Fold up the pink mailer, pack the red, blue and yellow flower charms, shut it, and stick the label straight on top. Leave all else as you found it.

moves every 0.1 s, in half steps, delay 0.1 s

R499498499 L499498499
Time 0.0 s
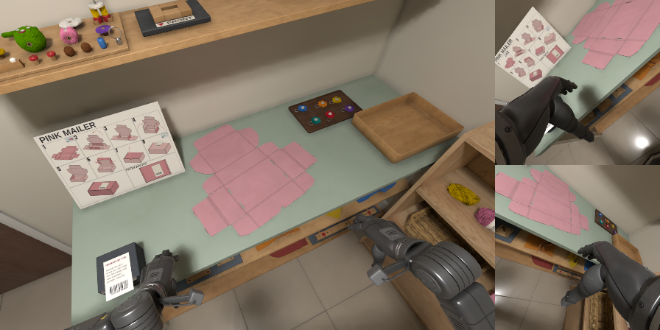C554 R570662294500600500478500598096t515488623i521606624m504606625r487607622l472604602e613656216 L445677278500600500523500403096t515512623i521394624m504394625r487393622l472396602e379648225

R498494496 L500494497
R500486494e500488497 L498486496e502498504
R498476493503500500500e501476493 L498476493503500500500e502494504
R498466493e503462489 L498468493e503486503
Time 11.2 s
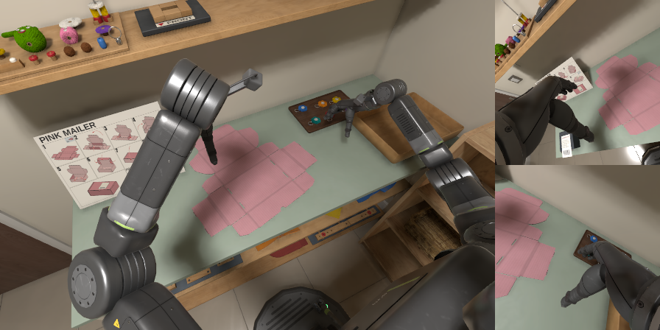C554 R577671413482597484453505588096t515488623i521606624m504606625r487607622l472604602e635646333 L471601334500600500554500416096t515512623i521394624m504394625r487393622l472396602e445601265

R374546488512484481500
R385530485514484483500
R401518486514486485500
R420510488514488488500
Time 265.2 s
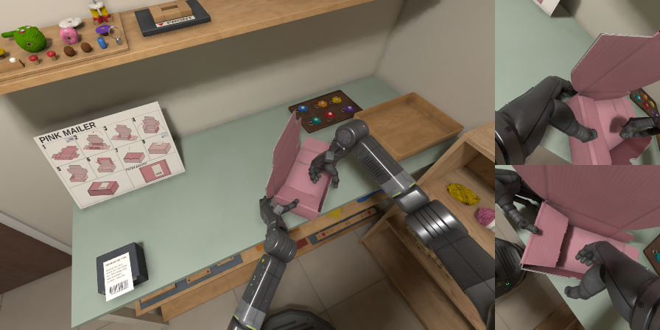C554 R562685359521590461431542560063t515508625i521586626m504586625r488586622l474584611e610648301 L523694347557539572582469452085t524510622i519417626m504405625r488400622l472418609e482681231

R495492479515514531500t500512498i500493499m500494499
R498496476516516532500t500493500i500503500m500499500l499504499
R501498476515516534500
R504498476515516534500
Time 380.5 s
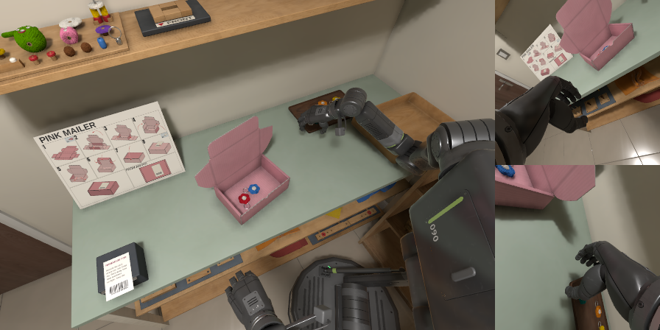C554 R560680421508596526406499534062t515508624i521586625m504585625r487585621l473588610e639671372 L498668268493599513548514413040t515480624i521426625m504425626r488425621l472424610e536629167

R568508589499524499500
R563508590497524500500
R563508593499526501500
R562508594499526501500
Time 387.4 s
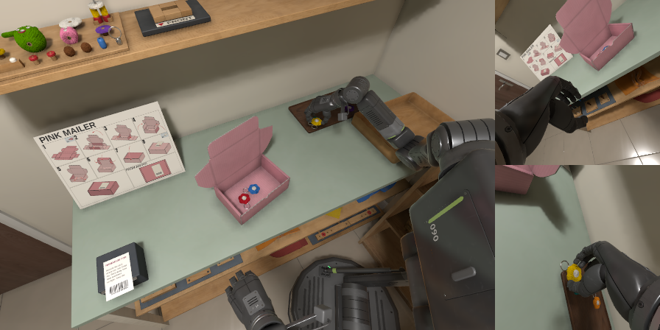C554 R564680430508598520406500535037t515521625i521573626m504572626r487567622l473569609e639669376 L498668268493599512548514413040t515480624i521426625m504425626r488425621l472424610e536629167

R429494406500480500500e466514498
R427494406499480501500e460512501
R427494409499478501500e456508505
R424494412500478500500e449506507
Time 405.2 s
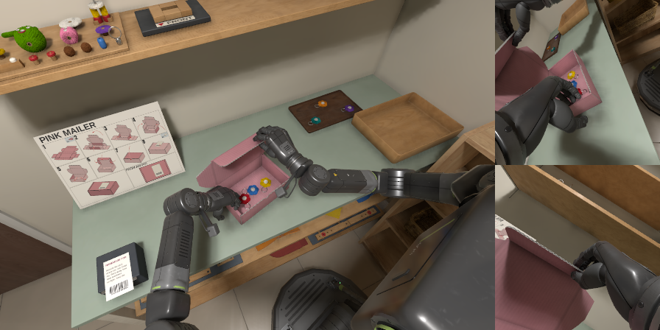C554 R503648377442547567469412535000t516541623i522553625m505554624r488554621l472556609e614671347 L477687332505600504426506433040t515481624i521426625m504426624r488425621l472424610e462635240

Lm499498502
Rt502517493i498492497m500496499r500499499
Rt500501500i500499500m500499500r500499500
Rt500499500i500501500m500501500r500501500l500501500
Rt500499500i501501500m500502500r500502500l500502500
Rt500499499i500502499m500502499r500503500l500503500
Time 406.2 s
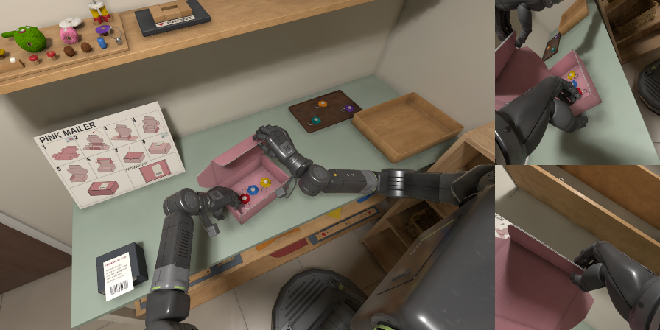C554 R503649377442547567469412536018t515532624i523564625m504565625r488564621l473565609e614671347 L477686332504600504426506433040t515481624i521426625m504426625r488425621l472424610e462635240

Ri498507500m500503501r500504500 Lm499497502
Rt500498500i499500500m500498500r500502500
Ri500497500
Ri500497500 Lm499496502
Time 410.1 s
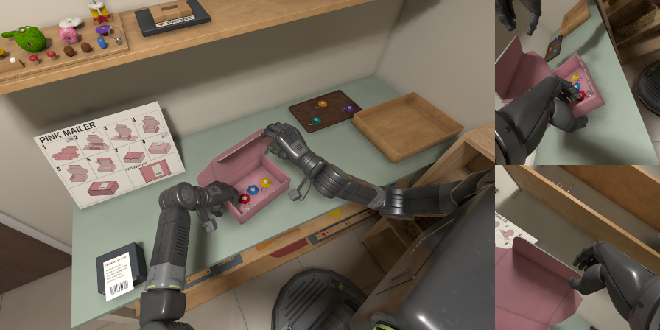C554 R510640368445553564465415540025t515527624i521567625m503567625r488568622l473569609e612679332 L477679332504600504427505432040t515481624i521426625m504425626r488425621l472424610e461632240

R504498501
hold
hold
R520508514490498505500t500497500i500502500m501502500r500502500l500503500 L496490496501488490500t500499500i500501500m500503499r500502500l500501500
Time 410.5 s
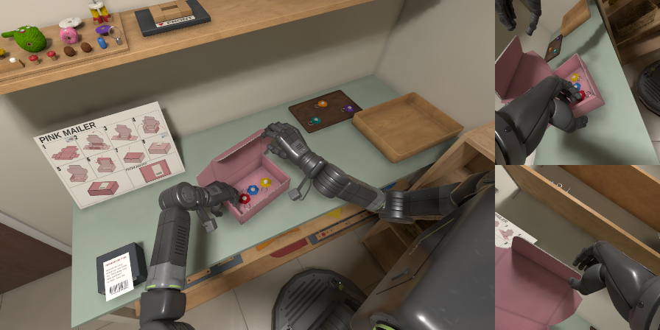C554 R511640368445553564465415540025t515527624i521567625m503567625r488568622l473569609e612680331 L477679332504600504426505432040t515481624i521426625m504425626r488425621l472424610e461632240

R538516530480494509500 L487484490501478479500t500496500i500504500m500506499r500505500l500504500
R546520538475494512500m500502500l500502500 L483482486502472474500m500505500
R546518538476494511500 L484484488502470474500t500499500i500501500m500500501l500503500e498502465
R546518536476494511500 L484484491503470473500t500491499i500503500m500501500e498502465
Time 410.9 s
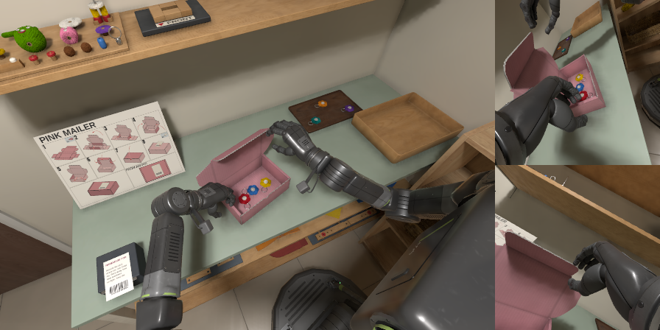C554 R516643373441557557468419548030t515524624i521569625m504569625r488569622l473572609e619680332 L475677331515599505436514424033t515478624i521429625m504430625r488430621l472427610e461633236

R543518536476494511500 L483484492502470472500t500499500i500501500m500501500
R542520534473494511500 L481484493502470472500t500495499i500503500m500503499
R538516533475494509500 L483484492502470474500t501486496i500508498m500505498
R536516532476494511500 L483486492502470474500t500502501i500500501m500500501
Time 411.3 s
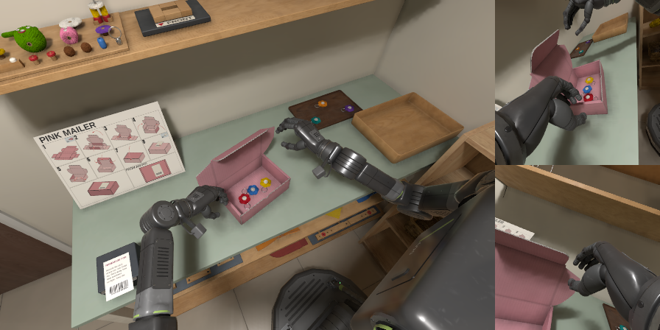C554 R524648379434561543471426560031t515524624i521569625m504569625r488570622l473572609e630679335 L472674329532594512458525413028t515474624i521431625m504431625r488430621l472428610e460634229

R535516530476494511500 L484486493502472474500i500497501m500498501
R532514527476494511500 L484486496502472472500
R530514526476494511500e546478519 L484486499502470472500
R526514525473494511500 L483488498502470474500
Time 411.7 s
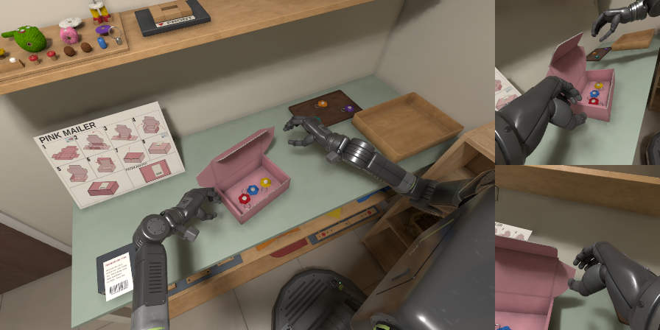C554 R531652386427563528473436572031t515524624i521569625m504569625r488570622l473572609e642675338 L468671329547585522485533407029t515475625i521431626m504431625r488430621l472428610e461636222

R523514522475494509500 L486486498502472474500
R520512519476494511500 L487488499502470474500
R517512516476494511500 L486488500503470473500
R515510514475494512500 L487488502502470472500
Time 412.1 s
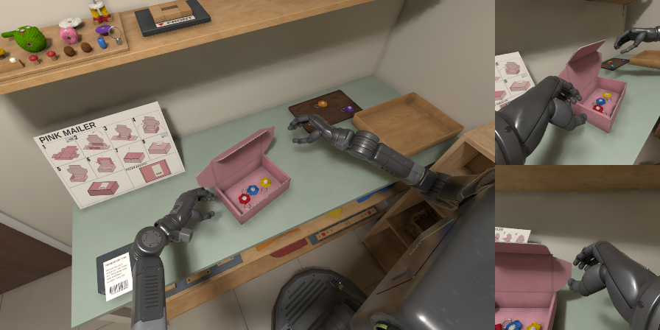C554 R535654389422561515474447580031t515524624i521569625m504569625r488570622l473572609e647671341 L465669329555577533508534406030t515475625i521431626m504430625r488430621l472428610e462636217

R512508511476494511500 L487490502501472473500
R506510511475494509500 L489490503502472474500e502494480
R502510513475494509500 L489490506502470474500
R496508516476494511500 L483490509502470474500
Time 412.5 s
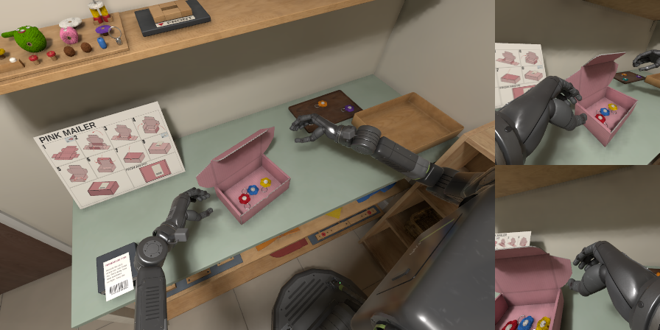C554 R537657391418557501474460588031t515524624i521569625m504569625r488570622l473572609e652668343 L463666330561565546533532411030t515475625i521431626m504430625r488430621l472428610e463637213

R491508519476492511500 L483490512502470472500
R486508523476492511500 L481490515503470473500
R485508527475494509500 L481490518502470474500
R482508530475494509500 L479490519502472474500
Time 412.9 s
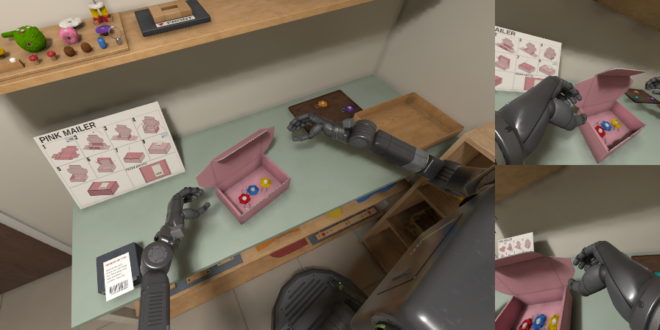C554 R535658395414550488471473592031t515524624i521569625m504569625r488570622l473572609e652664348 L459664333561552560556524421030t515475625i521431626m504430625r488430621l472428610e463636211

R480506533476494511500 L478490520502472474500
R478506535476494511500 L478492523502470472500
R477504533476494511500 L478490526501470473500
R475502535475494509500 L478490526502470474500
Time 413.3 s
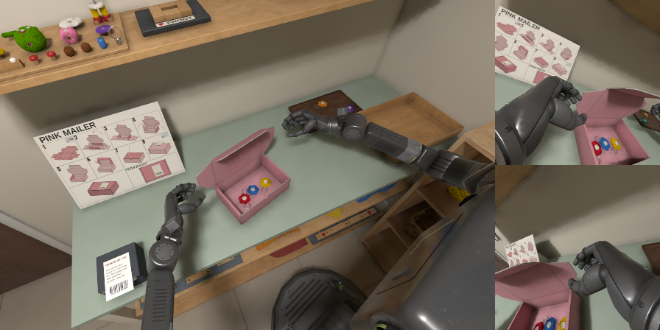C554 R530660401412540476469487594031t515524624i521569625m504569625r488570622l473572609e649659354 L454662338556540572575513435030t515475625i521431626m504430625r488430621l472428610e462634212

R477502533478494509500 L478490523504472476500
R485500522486496506500e484482523 L486496515501482484500
L495496506
hold
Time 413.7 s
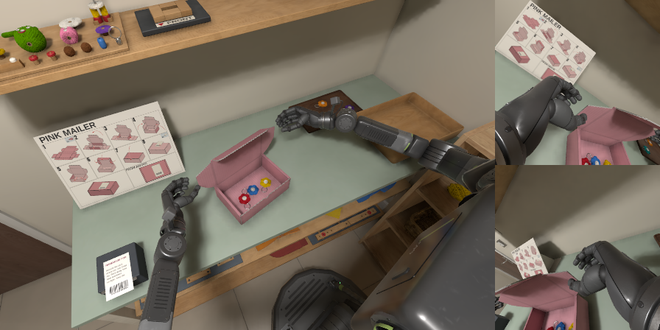C554 R526661407411531467465500594031t515524624i521569625m504569625r488570622l473572609e645654361 L449661343548531582586500450030t515475625i521431626m504430625r488430621l472428610e459627217

L503496497500500500500
hold
R493500496 L506500505
R480504489 L515502519
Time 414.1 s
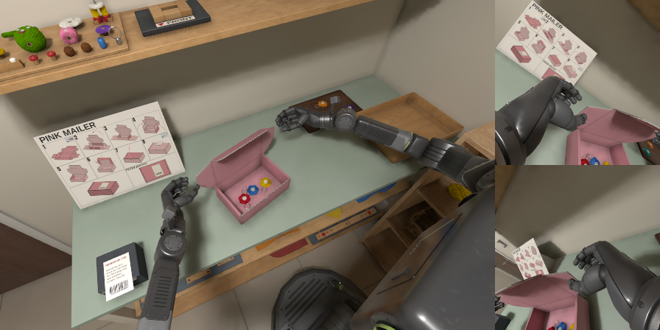C554 R526660407411531467466500594031t515524624i521569625m504569625r488570622l473572609e645654361 L450660343548531582586500450030t515475625i521431626m504430625r488430621l472428610e459626217

R468504481 L522504529
R464504480500502500500 L524504533
R464504480 L522504532
R466506481499502499500 L525504532
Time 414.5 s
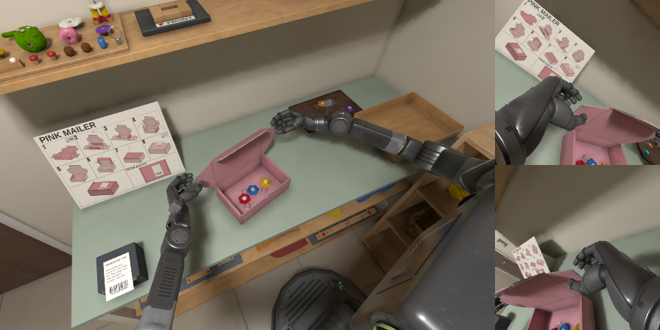C554 R519662404410531468466500594031t515524624i521569625m504569625r488570622l473572609e639658359 L453662349548531582586500450030t515475625i521431626m504430625r488430621l472428610e458626224

R474504484 L519504524
L510500512
R498498496
hold
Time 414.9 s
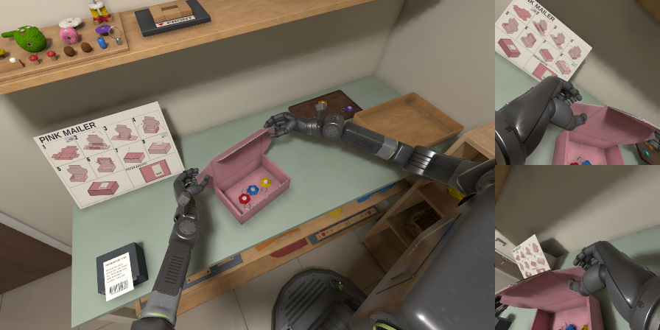C554 R514663401410531468467500594031t515524624i521569625m504569625r488570622l473572609e635660358 L456662353548531582586500450030t515475625i521431626m504430625r488430621l472428610e458625227

hold
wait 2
R500498500 L500498497
hold
L500500497
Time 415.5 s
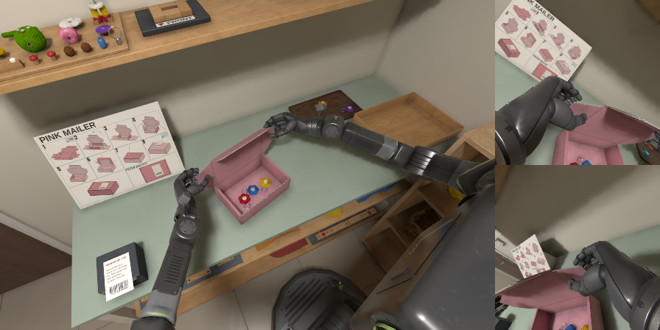C554 R514663401410531468467500594031t515524624i521569625m504569625r488570622l473572609e635660358 L456662353548531582586500450030t515475625i521431626m504430625r488430621l472428610e458625227

hold
hold
L503496500
hold
Re509480517
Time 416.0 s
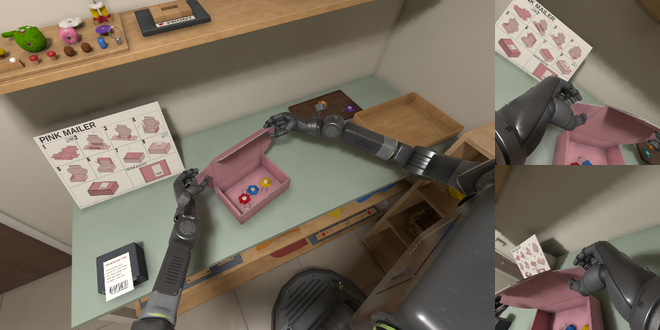C554 R514663401410531468467500594031t515524624i521569625m504569625r488570622l473572609e635660358 L456663353548531582586500450030t515475625i521431626m504430625r488430621l472428610e458626227

Re518460531
R501496499e518450536
Re515452534
Re511456529
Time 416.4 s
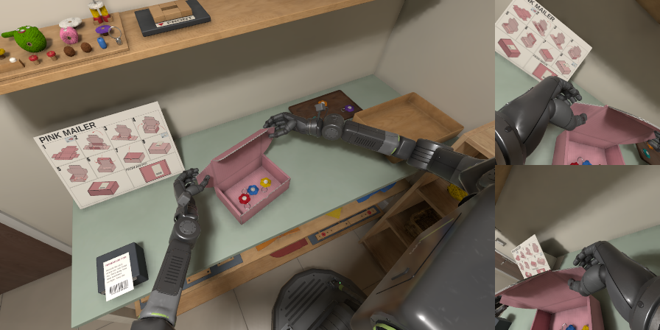C554 R514663401410531468467500594031t515524624i521569625m504569625r488570622l473572609e638654363 L456662353548531582586500450030t515475625i521431626m504430625r488430621l472428610e458625227

R501498499e506460525
Re505462521
Re502472516
hold
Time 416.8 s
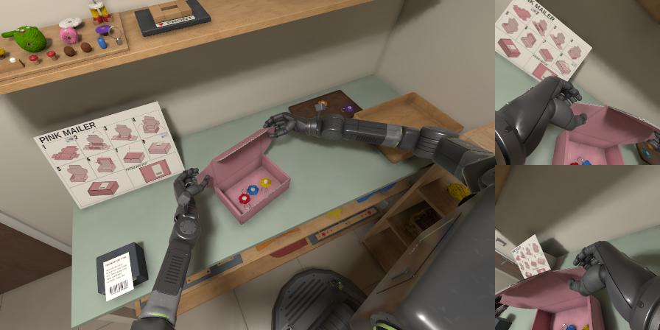C554 R514663401410531468467500594031t515524624i521569625m504569625r488570622l473572609e639646368 L456663353548531582586500450030t515475625i521431626m504430625r488430621l472428610e458625227

hold
hold
Rt500504500i500497500m500496500r500496500l500496500 Lt500495500i500505500m500504500r500503500l500504500
Rt500505500i500496500m500495500r500495500l500495500 Lt500494500i500506500m500505500r500504500l500505500
Rt500505500i500496500m500495500r500495500l500495500 Lt500494500i500506500m500505500r500504500l500505500
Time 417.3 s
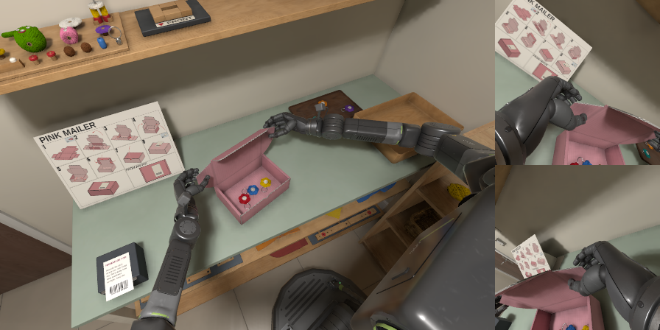C554 R514663401410531468467501594029t515525624i521569625m504568625r488569622l473571609e640645369 L456663353548531582586500450028t515475625i521432626m504431625r488431621l472429610e458625227

Rt500504500i500496500m500495500r500495500l500495500 Lt500495500i500506500m500505500r500504500l500506500
Rt500504500i500496500m500495500r500495500l500496500 Lt500495500i500506500m500505500r500504500l500506500
Ri500496500m500495500r500495500l500496500 Lt500495500i500506500m500505500r500504500l500506500
Rt500504500i500496500m500495500r500495500l500496500 Lt500495500i500506500m500505500r500504500l500506500
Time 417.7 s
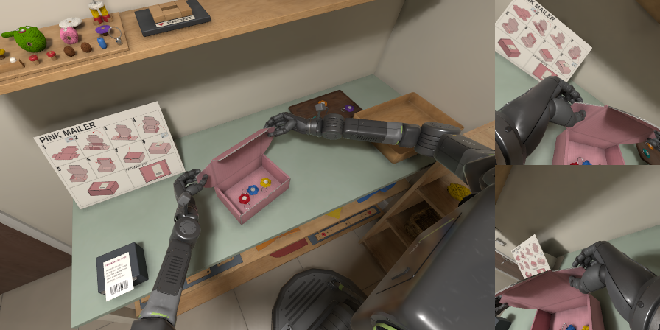C554 R514663401410531468467501594016t515531624i521563625m504561625r488561622l473564609e640645369 L456663353548531582586500450012t515467625i521441626m504439626r488437621l472437610e458625227

Rt500504500i500496500m500495500r500495500l500496500 Lt500495500i500506500m500505500r500504500l500506500
Rt500504500i500496500m500495500r500495500l500496500 Lt500495500i500506500m500506500r500504500l500507500
Rt499504500i500495500m500495500r500495500l500496500 Lt500494500m500506500r500504500
Rt499499500i500495500m500495500r500495500l500501500 Lt500497499i500504499m500501499r500506500l501504499
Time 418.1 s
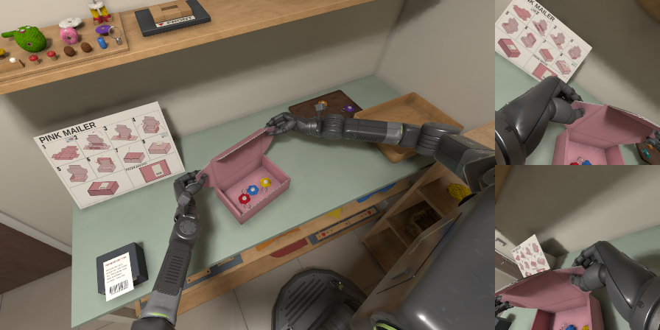C554 R514663401410531468467500594007t516535625i521558625m504555625r488555622l473559609e640645369 L456662353548531582586500450002t515463625i521446627m504445626r488442621l472445610e458625227

Ri500495500r500500499 Lt501487495i499508497m500502498r500510500l501504500
Ri500495500m500499500r500501499 Lt502479491i499512495m500504497r500504499l500503500
Rt501509498i500498499m500499499r500498499 Lt503474489i499513495m500505498r501504498l500501500
Rt502518495i499495497m501496498r500499499 Li499512495r501505498l500501499
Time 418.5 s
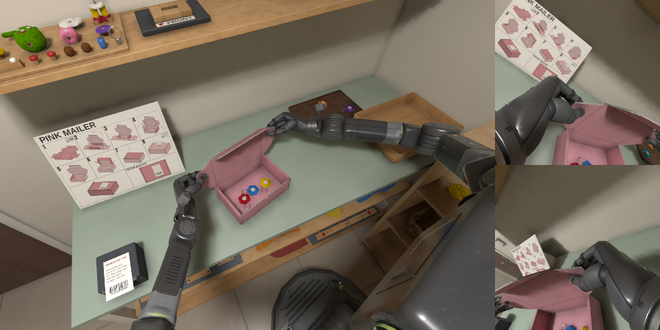C554 R514663401410531468467500594004t515533625i521553626m504551626r487554621l473561609e640645369 L456662353548531582586500450000t515462625i521449626m504447625r487446623l472449610e458625227

Rt503524491i499492495m501493496r501497499l500499500 Lr501504498
Ri499491496r501496498 Lt502475489i497513494
Rt502520492i499490496m500491496r501496499
hold
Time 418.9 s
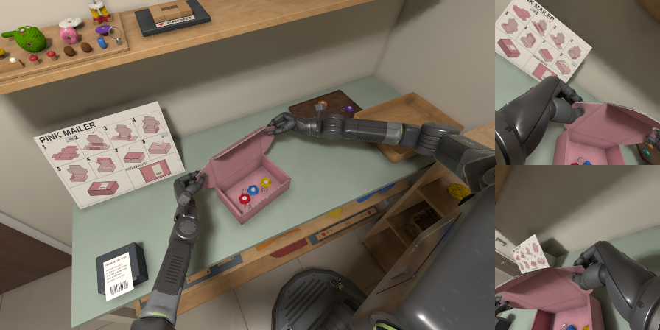C554 R514663401410531468466500594000t515539624i521552624m504552626r488554621l473560609e639645369 L456663353548531582586500449000t516461625i522449626m504447625r488446622l472449609e458625227

hold
hold
R508500477500512500500e508552466 L517498488501488499500
R519500463500526500500 L532498478501476499500
R524502451500534500500 L545498473501468499500
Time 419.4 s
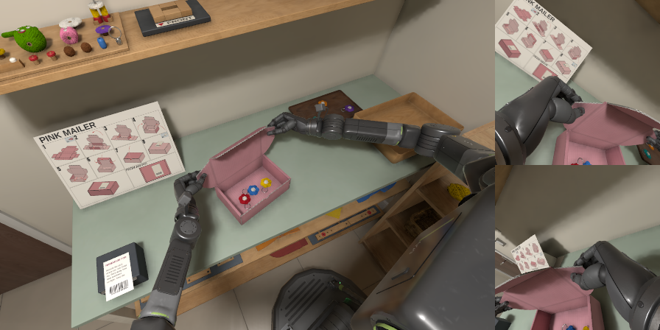C554 R515663401410531470469500595000t515539624i520551624m503552626r488554622l473560609e640647367 L456663353546531583588500452000t516461625i521449626m504447625r488446622l472449609e458624227

R520504453499538501500 L549500477501466499500
R509506453499540501500 L549502486500464497500
R500508453497540500500 L551504496500464497500
R493508455497538500500 L551506501501464499500
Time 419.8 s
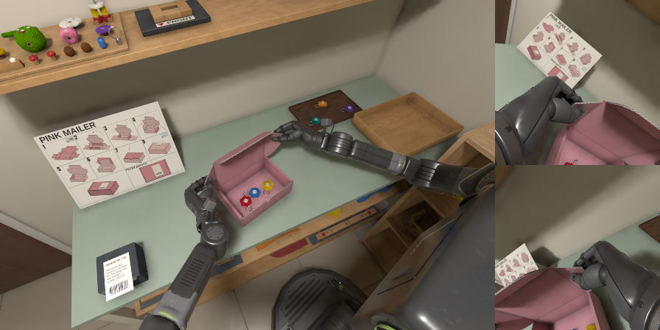C554 R519663393405531494493499600000t515539624i520551624m503552626r488554622l473560609e638669348 L463663347524531592597501475000t515460624i521448626m504447625r488446622l471449609e457621228

R489510456497538500500 L553508506501464499500e523570549
R483514457497538500500e430546411 L551510510501464499500e533586550
R479516455497540500500e431530427 L551512513500464497500e537580563
R478518457499538499500e436518445 L550512514499464499500t501477491r499500500l501500500e542568572
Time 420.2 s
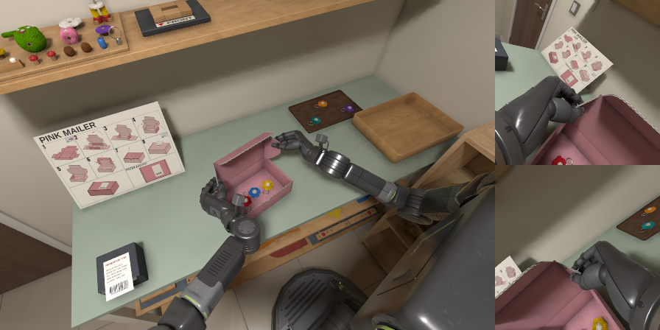C554 R518663386407531520521500598000t516538624i520552624m503551625r488551621l473560609e626681330 L470663347499530595600501501000t516460624i521447626m504447625r488449621l472450609e460632237

R479522458499536499500t502521491i500490496m502493497e442512456 L548516513499466499500e549570568
R488530458497524500500e471508475 L545526504499476499500t502478490m501506497r500501500e546570541
R500540459e508502497 L542536493e540562507
R506548462496498499500e534500510 L538546486498502496500e531556482
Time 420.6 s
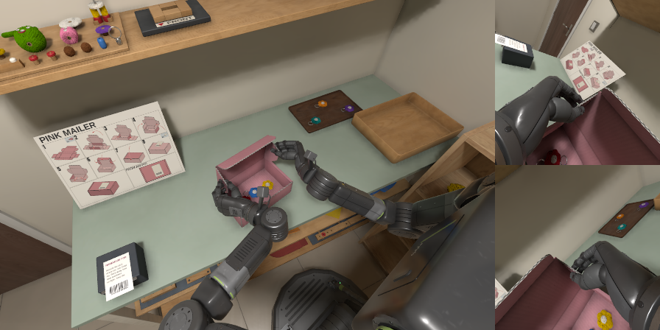C554 R518665380415529544546499589000t517540623i522555625m504554627r488551621l473560609e617684321 L476665346474530592596501527000t516458624i522443627m504444626r487448621l473450609e469645248

R509554467e537500505 L532550484e529550472
R511556477494498497500e531502493 L522552485497504497500e529548469
R514550485494500497500 L512546484497500497500e530544471
R510534493497502497500 L507530490499498499500e522530480
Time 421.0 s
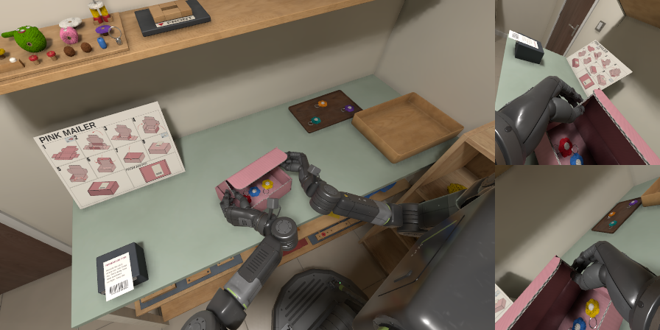C554 R522673374416529546548499588000t517541623i522556626m505555628r488552621l473560609e623684321 L481674341472530591596501529000t516458623i522442628m504444626r487448621l473450609e475656243

R503520497 L503514497
L502504504
hold
hold
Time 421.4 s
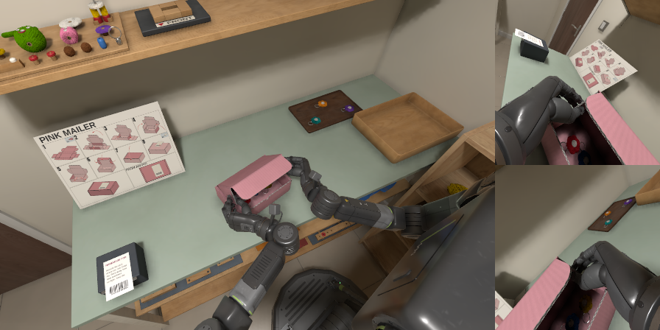C554 R524677373417530547549499587000t516540623i522555626m505555627r488552621l473560609e625684320 L482677339471530591595501530000t515458624i522444627m504445626r487448621l473450609e477659240

Rt501513495i499492497m500493496
Rt500503499i500498499m500498499r500499500
Rt500499500i500501500m500501500r500501500l500501500
Rt500499500i500501500m500502500r500502500l500502500
Rt500498500i500502500m500502500r500503500l500503500 Lt504478491r500502499
Rt500498500i500502500m500502500r500503500l500503500
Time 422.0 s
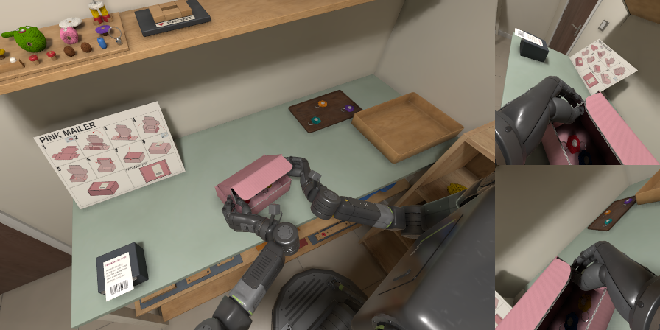C554 R524678373417531547549500587004t517538624i522557626m505557627r488553621l473561609e625684320 L482678339471530591595501530000t515458624i522444627m504445626r487448621l473450609e477659240

Rt499493500i499506499m500509499r500509500l500507500
Rt499490500i499510499m500510497r500512500l500509500
Rt499492501i499510499m500510498l500505500
Ri499504500m499503499l500501500
